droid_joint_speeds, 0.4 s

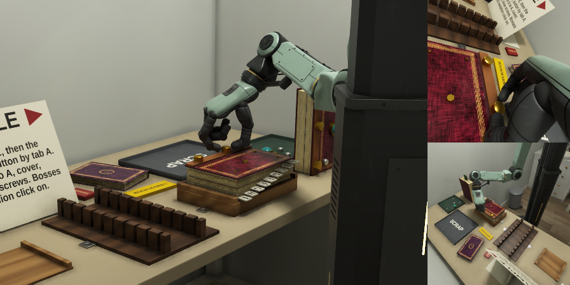R joints -24 6 97 37 -95 -75, 418 284 90, 1 1 -100, -25 97 0, 12, tips 22 35 129, 24 78 131, 8 53 89, -13 48 80. Torso joints 764. Base. Camera -1185 339 535, 97 -2 -26, -1 -100 1

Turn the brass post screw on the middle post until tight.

[-0.01, 0.08, -0.10, 0.04, -0.12, -0.21, 0.90, 0.000, 0.000, 0.000, 0.000, 0.000, 0.000, 0.000, 0.000, 0.000, 0.000, 0.000, 0.000, 0.000, 0.000, 0.000, 0.000]
